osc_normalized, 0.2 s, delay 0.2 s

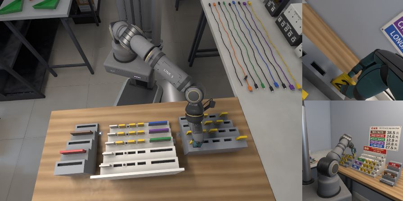R 487 481 963, 11 4 -99, 93 36 12, 9, tips 13 24 104, 13 55 105, 5 36 63. Base. Camera 683 362 1625, -43 -14 -89, -29 96 -1

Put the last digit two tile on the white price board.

[0.000, 0.000, 0.000, 0.000, 0.000, 0.000, 1.00, 0.001, 0.012, 0.000, 0.000, -0.019, 0.001, 0.000, 0.000, 0.000, 0.000, 0.000, 0.000]
